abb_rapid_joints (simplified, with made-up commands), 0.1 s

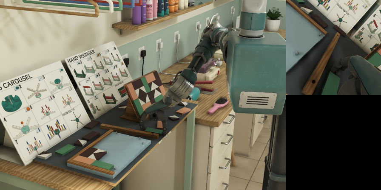R joints 68 81 -114 136 9 -64 102, 362 -270 906, 2 0 -100, 96 -29 2, 78, tips 14 -3 124, 24 89 125, 6 92 125, -10 40 66, -21 39 60. Torso joints 788. Base. Camera 245 1249 1609, 10 -93 -34, -99 -11 1
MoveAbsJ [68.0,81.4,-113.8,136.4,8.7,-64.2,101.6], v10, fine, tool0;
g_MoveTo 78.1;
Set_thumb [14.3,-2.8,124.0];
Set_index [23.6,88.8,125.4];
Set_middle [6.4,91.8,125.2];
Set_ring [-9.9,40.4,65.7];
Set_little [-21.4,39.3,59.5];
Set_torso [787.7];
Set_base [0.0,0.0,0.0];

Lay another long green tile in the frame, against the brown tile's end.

MoveAbsJ [67.7,81.2,-114.0,136.0,8.5,-64.0,101.9], v30, fine, tool0;
g_MoveTo 56.6;
Set_thumb [15.3,14.2,125.0];
Set_index [23.6,82.8,125.4];
Set_middle [6.4,83.8,124.2];
Set_ring [-9.9,40.4,62.8];
Set_little [-20.5,39.3,56.6];
Set_base [0.0,0.1,0.0];
